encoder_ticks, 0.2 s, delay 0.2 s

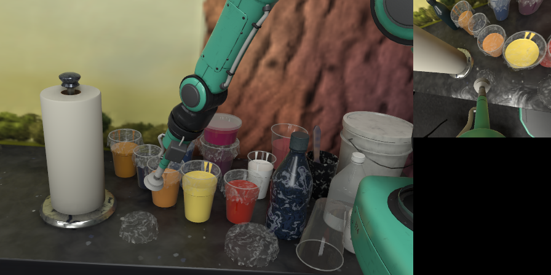R joints 43 33 16 105 -4 -1 -131, 446 -364 147, 34 -32 -88, -94 -10 -33, 40. Torso joints 857. Camera 363 390 595, -3 -91 -40, -100 0 7
2542,2422,2226,3238,1999,2036,552,40,857

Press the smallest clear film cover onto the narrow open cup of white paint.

2531,2498,2245,3184,2101,2013,458,40,857
